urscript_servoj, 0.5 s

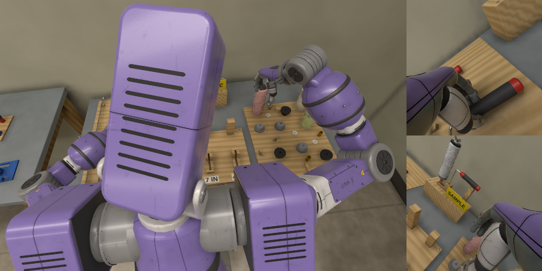R joints 73 68 -13 122 75 -93 25, 465 -301 324, 0 0 -100, 98 22 0, 55, tips 15 12 124, 24 82 126, 6 83 125, -10 40 66. L joints 73 50 -63 98 32 -58 53, 566 224 25, 0 0 -100, -100 -1 0, 20, tips 15 -30 124, 24 -64 125, 6 -65 124, -10 -40 62. Torso joints 396. Base. Camera -21 -78 861, 55 -1 -84, -10 -99 -6
servoj([1.2723, 1.1880, -0.2324, 2.1258, 1.3123, -1.6175, 0.4343]) # right
rq_move(108) # right
set_thumb([0.015, 0.012, 0.124]) # right
set_index([0.024, 0.082, 0.126]) # right
set_middle([0.006, 0.083, 0.125]) # right
set_ring([-0.010, 0.040, 0.066]) # right
servoj([1.2709, 0.8648, -1.1037, 1.7044, 0.5512, -1.0179, 0.9296]) # left
rq_move(202) # left
set_thumb([0.015, -0.030, 0.124]) # left
set_index([0.024, -0.064, 0.125]) # left
set_middle([0.006, -0.065, 0.124]) # left
set_ring([-0.010, -0.040, 0.062]) # left
set_torso([0.396])
set_base([0.000, 0.000, 0.0000])

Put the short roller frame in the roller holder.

servoj([1.4193, 1.0476, -0.3586, 2.1416, 1.2329, -1.7137, 0.5226]) # right
rq_move(107) # right
set_thumb([0.015, 0.011, 0.124]) # right
set_ring([-0.010, 0.040, 0.067]) # right
servoj([1.2799, 0.9014, -1.0411, 1.9044, 0.3831, -1.1346, 1.0555]) # left
rq_move(242) # left
set_thumb([0.018, -0.059, 0.112]) # left
set_index([0.022, -0.048, 0.119]) # left
set_middle([0.006, -0.051, 0.119]) # left
set_ring([-0.010, -0.042, 0.057]) # left
